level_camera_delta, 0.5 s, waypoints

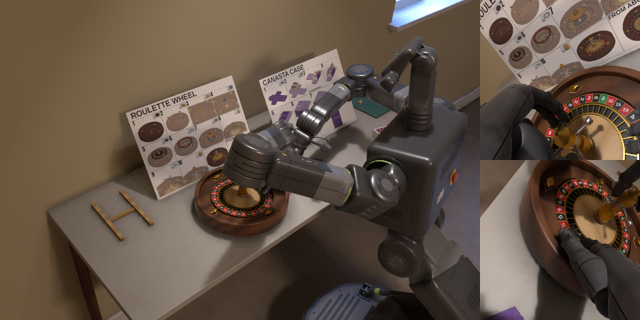R 170 1014 1219, 11 99 7, -85 13 -51, 29, tips 56 104 75, 27 143 98, 3 153 102, -18 145 97, -40 123 85. L 20 925 1145, -7 100 -4, 85 4 -53, 41, tips 15 -19 124, 24 -75 125, 7 -75 125, -10 -41 65, -21 -39 58. Base. Camera 1824, 0 60 80, 100 -1 0

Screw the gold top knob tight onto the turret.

R500486501502501495501t500500500i503504492m498499500r500498502l500500500 L488469491505500492499t500500500i500500500m500500500r500500500l500500501 B500500500
